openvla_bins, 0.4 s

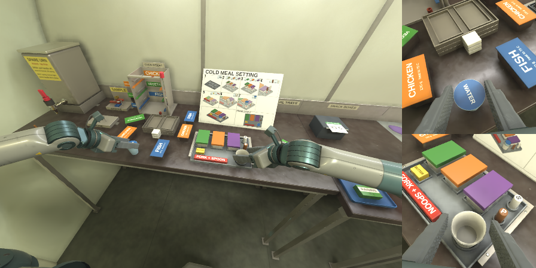R 181 86 642, -37 11 92, 86 -34 39, 70. L -319 43 675, 33 15 93, 88 32 -36, 52. Base. Camera 544, 0 -75 -67

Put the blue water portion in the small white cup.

128 120 122 128 128 128 139 128 119 120 128 128 128 95 128 128 128
